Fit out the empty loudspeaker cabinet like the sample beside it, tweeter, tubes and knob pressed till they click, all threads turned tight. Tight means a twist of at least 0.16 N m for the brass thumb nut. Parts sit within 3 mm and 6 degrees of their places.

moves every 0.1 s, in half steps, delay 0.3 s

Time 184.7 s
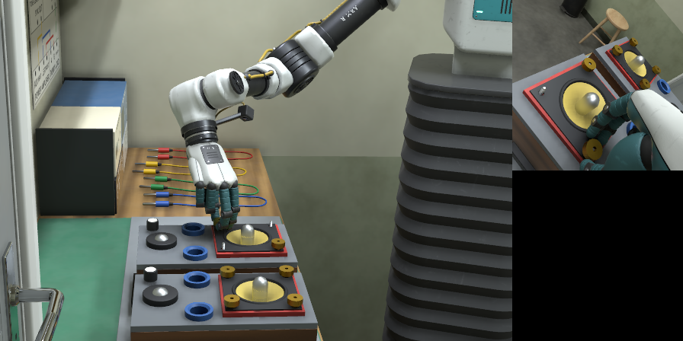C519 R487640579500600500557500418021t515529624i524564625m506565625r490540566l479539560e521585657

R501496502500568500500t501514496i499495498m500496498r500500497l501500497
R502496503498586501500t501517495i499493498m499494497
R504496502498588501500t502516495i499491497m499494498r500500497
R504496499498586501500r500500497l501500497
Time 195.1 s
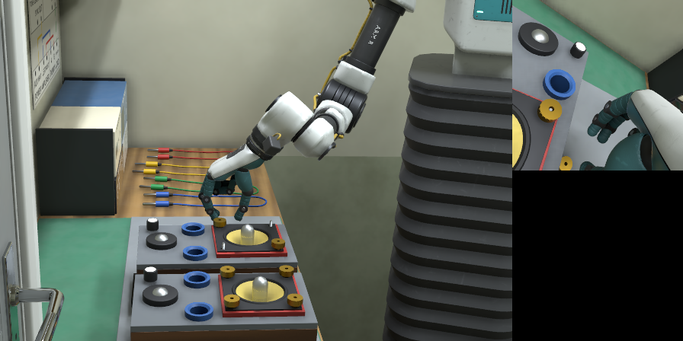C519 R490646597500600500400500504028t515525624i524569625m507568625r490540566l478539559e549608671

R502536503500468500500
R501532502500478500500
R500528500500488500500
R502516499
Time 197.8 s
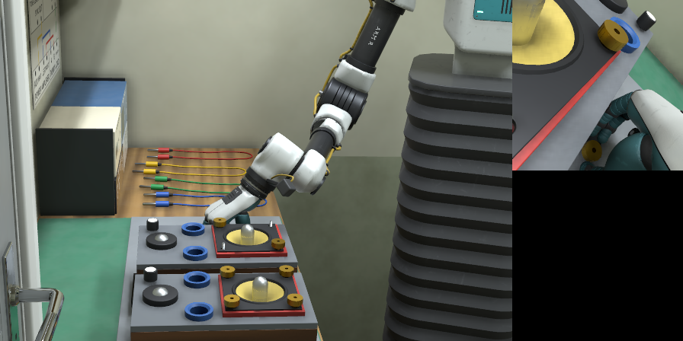C519 R490667598500600500405500470028t515525624i524568625m507568625r490540566l478539559e551609677

Rt501508498i499494499m500494499r500500499l501500499
Rt501514496i499491498m499492497r500500497l501500497
Rt502516495i499491498m499492497
Rr500500497
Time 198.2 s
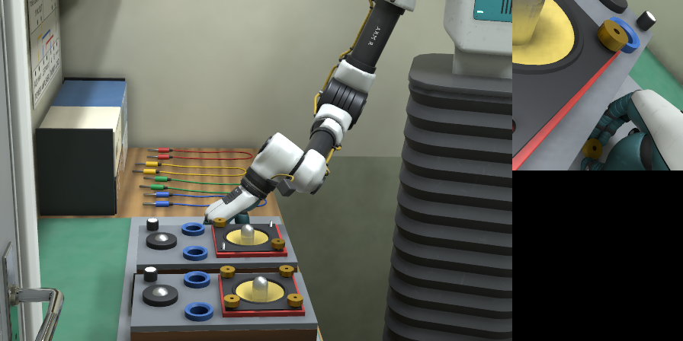C519 R490667598500600500405500470020t515529624i524564625m507564625r490540566l478539559e551609677

Rt501515495m500492497r500500497l500500498
Ri499492497l500500498
Rr500500497l501501498
Rr500500497l501501498
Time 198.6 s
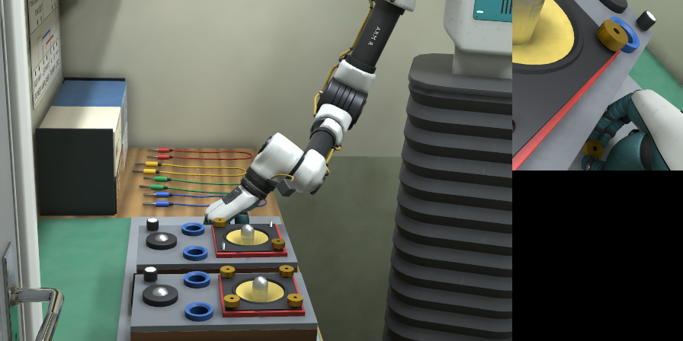C519 R490667598500600500405500470015t515532624i524561625m506562625r490540563l479539556e551609677

hold
R500486500i498493498r499501498l500500498
R503464500
R503442500500496500500
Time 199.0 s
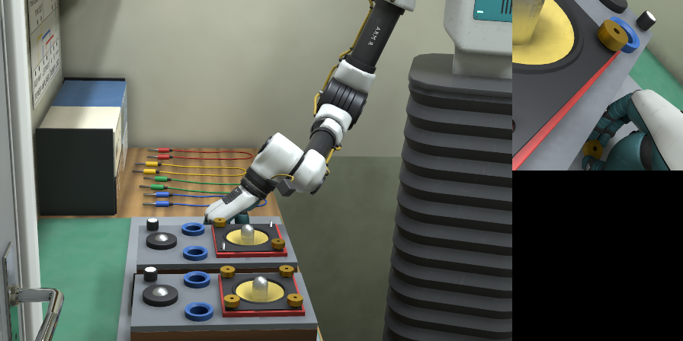C519 R490667598500600500405500470014t515532624i524560625m506562625r491540559l479540554e551609677

R502426499500488500500r500501499l500501499
R501422494500478500500
R501428492500470500500
R501434484500464500500r500501499l500501499
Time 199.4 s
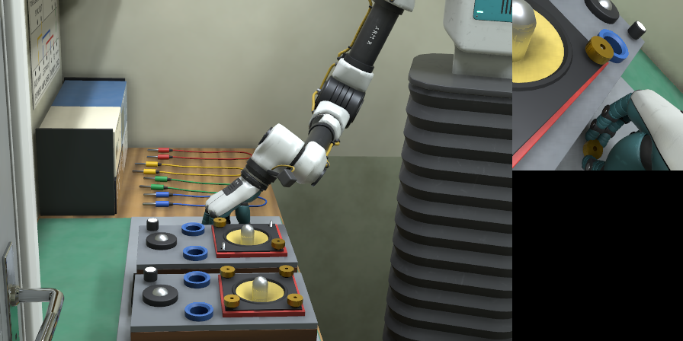C519 R490659598500600500405500468014t515532624i523561625m506562625r490541558l479540552e547607681

R502436476500462500500
R503442468500464500500
R501446459500464500500
R500454452500464500500
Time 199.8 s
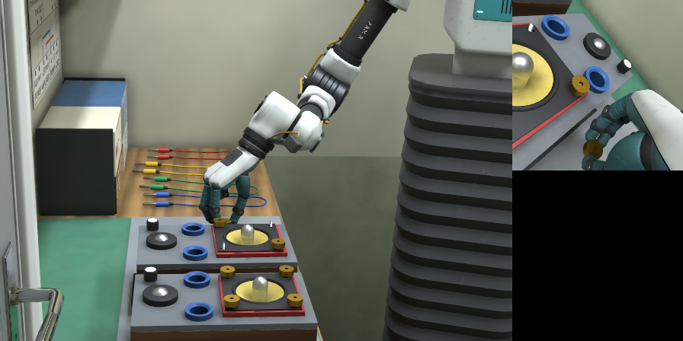C519 R490644596499600500415499447014t515532624i523561625m506562625r490542557l478542551e538601685

R501460446500462500500
R502470443500464500500
R501476439500464500500
R501482436499464498500
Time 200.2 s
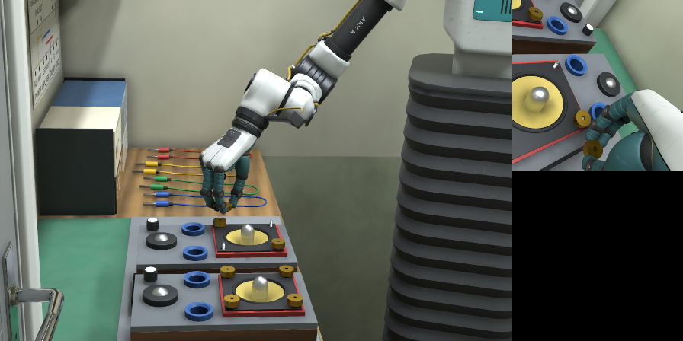C519 R490634587499600500432500426014t515532624i523561625m506562625r490542556l478542551e532598680

R501486436499464498500
R501492436500464500500
R503498435500462500500
R502504440498464501500
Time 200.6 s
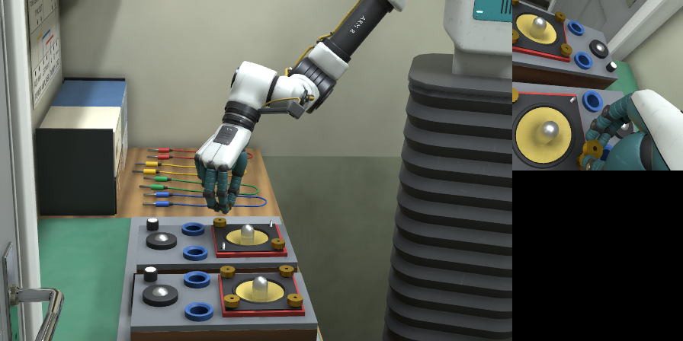C519 R490630574500600500454500411014t515532624i523561625m506562625r490542556l478542551e532597666

R500512447498466501500
R501516459498472501500
R503518475498482501500
R504516492501492502500
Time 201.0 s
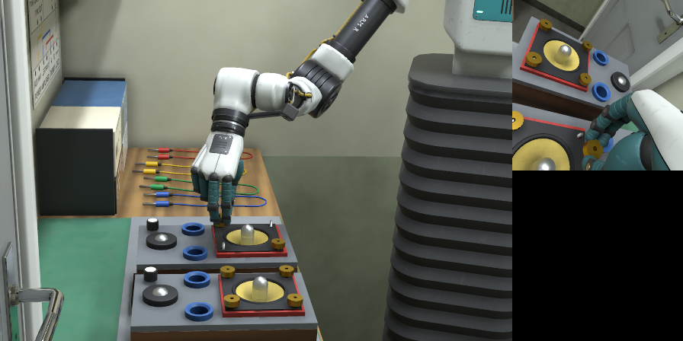C519 R490631562501600500477500403014t515532624i523561625m506562625r490542556l478542551e533595654

hold
R501498502498500501500
hold
hold
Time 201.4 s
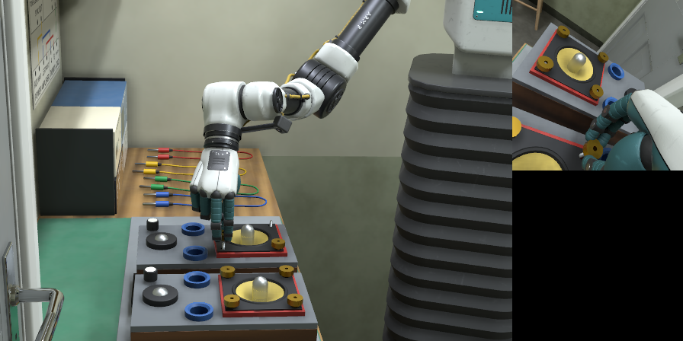C519 R490636556500600500491500400014t515532624i523561625m506562625r490542556l478542551e534593646

R504498505
R505502506
R504506505
R502508503
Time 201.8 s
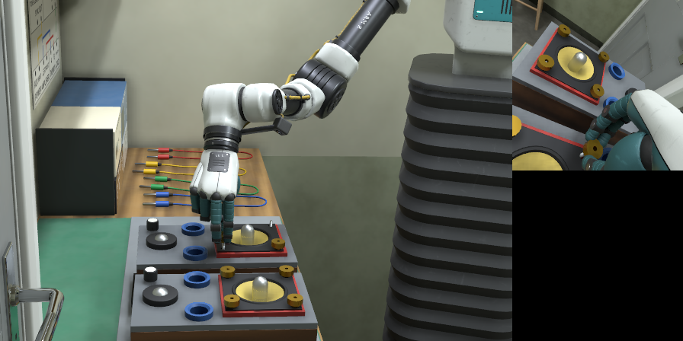C519 R490636556500600500491500400014t515532624i523561625m506562625r490542556l478542551e534593646

R504510502
R504510502
hold
hold
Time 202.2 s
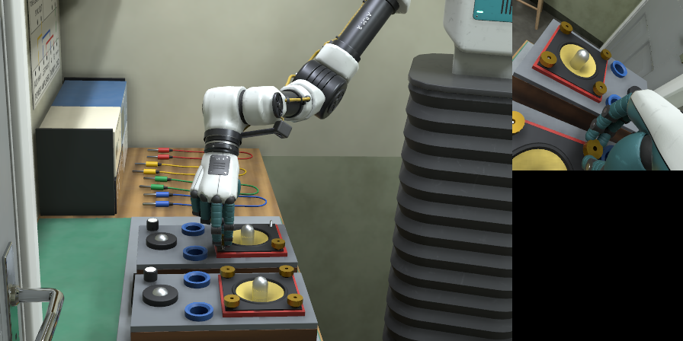C519 R490638556500600500491500400014t515532624i523561625m506562625r490542556l478542551e535594647

R501500502502538499500
R501500502502574499500
R501498502501594502500
R501498502501598502500
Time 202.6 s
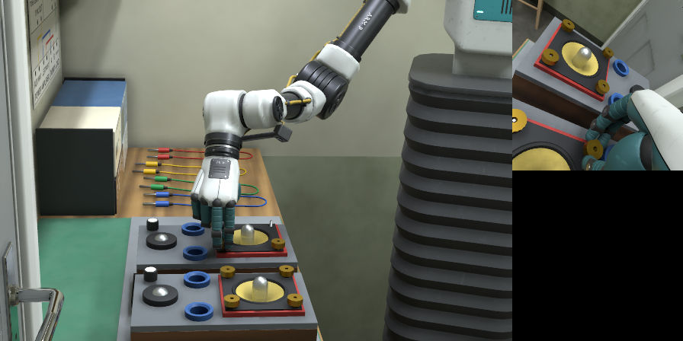C519 R490639556500600499491499400014t515532624i523561625m506562625r490542556l478542551e535594647

R500498503501602502500
R500498503501608502500
R500498503501608502500
R500496503501606502500t501514496r500501500
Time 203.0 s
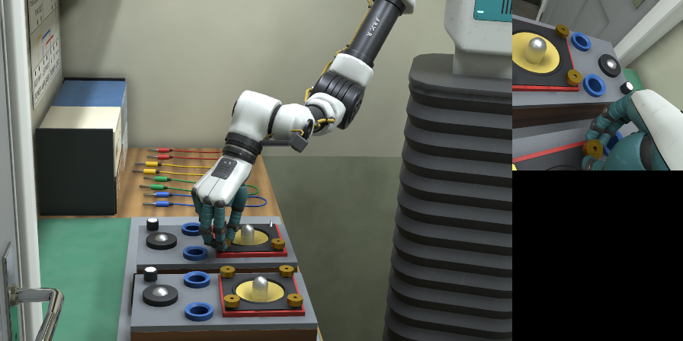C519 R490639556501600500429500429014t515532624i523561625m506562625r490542556l478542551e548599641

R501496504501582502500t500507498i500497499m500497499
R501496504501542502500t500501500i500501500m500501500r500499500
R501496504501486502500t500498500i500503500m500503500r500499500
R502496503500430500500t500497500i500505500m500505500
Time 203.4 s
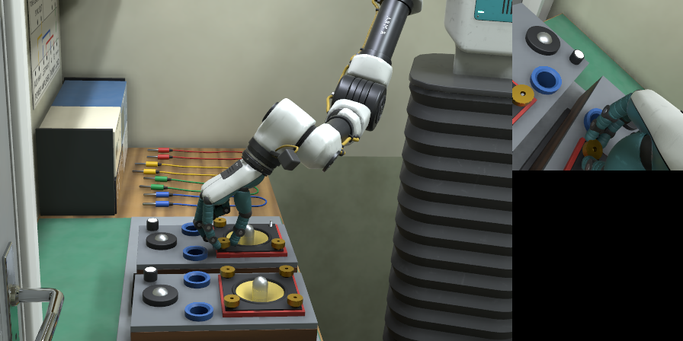C519 R490639556501600500400501498015t515531624i523560625m506562625r490543556l478542551e555593626

R502496503500396500500t500497500i500505500
R501494502498386501500i500503500m500503500
R503494498498388501500i500503500m500502500r500500503l500498503
R505494496498392501500r500499504
